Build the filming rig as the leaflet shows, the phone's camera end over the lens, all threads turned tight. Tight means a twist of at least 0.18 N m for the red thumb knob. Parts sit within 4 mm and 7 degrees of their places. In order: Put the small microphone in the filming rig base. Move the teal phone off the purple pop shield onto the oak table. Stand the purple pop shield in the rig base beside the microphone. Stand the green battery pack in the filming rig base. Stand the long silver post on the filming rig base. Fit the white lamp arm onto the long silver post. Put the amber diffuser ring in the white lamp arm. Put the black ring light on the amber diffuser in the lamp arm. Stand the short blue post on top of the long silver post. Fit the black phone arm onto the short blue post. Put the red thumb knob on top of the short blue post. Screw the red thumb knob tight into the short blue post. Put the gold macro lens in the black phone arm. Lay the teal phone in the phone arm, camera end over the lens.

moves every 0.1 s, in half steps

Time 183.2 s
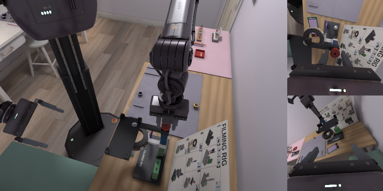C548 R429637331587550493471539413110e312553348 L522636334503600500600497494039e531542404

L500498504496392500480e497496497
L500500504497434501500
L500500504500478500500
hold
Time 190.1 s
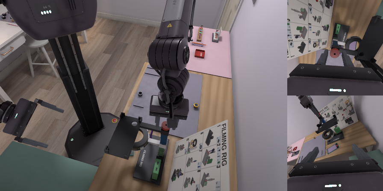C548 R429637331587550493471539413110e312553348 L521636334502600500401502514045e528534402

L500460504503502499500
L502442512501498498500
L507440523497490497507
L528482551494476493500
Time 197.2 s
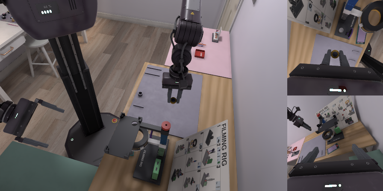C548 R429637331587550493471539413110e312553347 L532650373498599484401499512026e546549450

L424450443495566515500e500482445
L426452444492566514500
L426456444489564515500
L424460443487564516500
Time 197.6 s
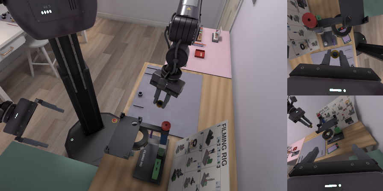C548 R429637331587550493471539413110e312553348 L515639360479597485419491559026e545546439

L425462441483564514500
L426464444480562515500
L431468448480560515500
L438476453481554514500
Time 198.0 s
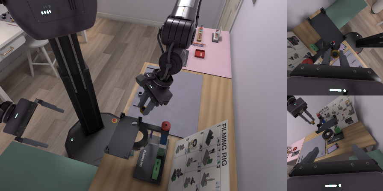C548 R429637331587550493471539413110e312553348 L499632347461591487457494590026e542544426

L453498467485538509500e482496451
L473520482491522505500
L489534495495510502500
L498538504
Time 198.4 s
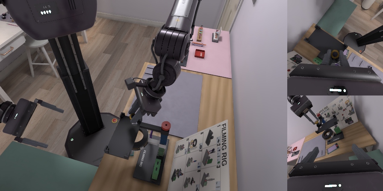C548 R429637331587550493471539413110e312553348 L492635341454588489476500597026e540545419

L503524503
hold
L500500504
hold
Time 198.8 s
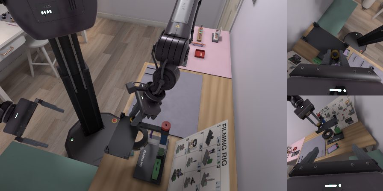C548 R429637331587550493471539413110e312553348 L492638342454588488476500597026e539546418

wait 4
L501498503
hold
hold
L501500503
L502500505
L502502505
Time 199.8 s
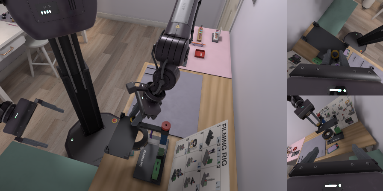C548 R429637331587550493471539413110e312553348 L493639342454588489476500597026e540546418

L502502505497500501500
hold
L500500504
L499504502
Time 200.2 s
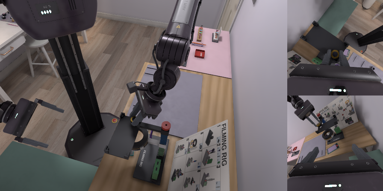C548 R429637331587550493471539413110e312553348 L493639342454588488476501597026e540547419

L499506502
L501504503
L501504503
L500504504
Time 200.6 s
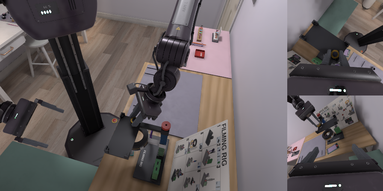C548 R429637331587550493471539413110e312553348 L493640342454588488476501597026e540548419

L500506504
L501508503
L501510503
L499510502
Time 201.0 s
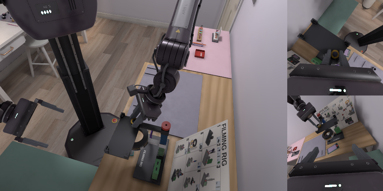C548 R429637331587550493471539413110e312553348 L493643342454588488476501597026e540548418

hold
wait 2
L500498504500500500516
hold
hold
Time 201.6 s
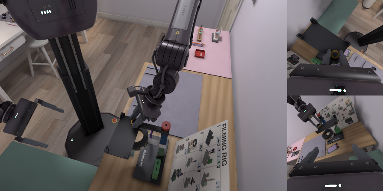C548 R429637331587550493471539413110e312553348 L493643342454588488476501597026e539549418

hold
hold
hold
L505490504
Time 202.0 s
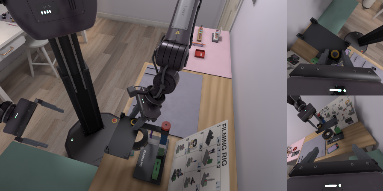C548 R429637331587550493471539413110e312553348 L493643342454588488476501597042e539549418

L515472506
L522452510502498501500
L529436513504492502500
L525442517510474502540
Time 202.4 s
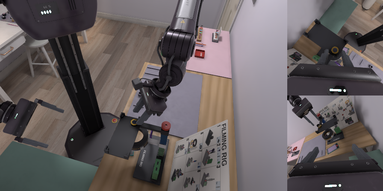C548 R429637331587550493471539413110e312553348 L497634343454588488473499596042e541544422

L510462522520446504540
L496482524526430505540
L490494524528424506540
L488498523525424507535
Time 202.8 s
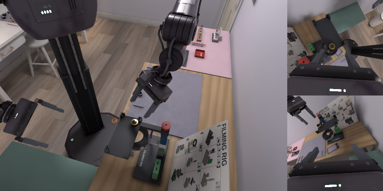C548 R429637331587550493471539413110e312553348 L498629348458589482432483571074e544546431

L488502523525424509500
L488504523525422509500e506506522
L488506523524422510500
L489506521521422511500
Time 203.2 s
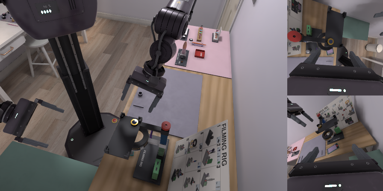C548 R429637331587549493471539413110e312553347 L495630352465590476407468518095e545548437

L488510523520422513500
L488510523520424515500
L490512524517424516500
L490514524517422516500
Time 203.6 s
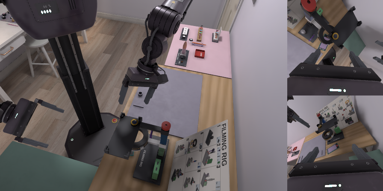C548 R429637331587550493471539413110e312553347 L493632357471591470418460459095e545552443

L488514523516422518500
L488516523514422519500e500510515
L489516521513422521500e500510515
L488518523511422520500e499514513
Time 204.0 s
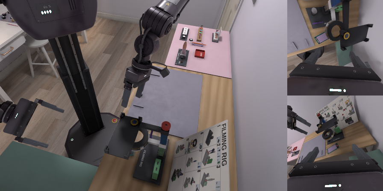C548 R429637331587550493471539413110e312553348 L490636361477591465462459417095e545555447

L488520523510422522500e499514513
L488522523509422524500
L488522523507424525500
L490524524507424525500
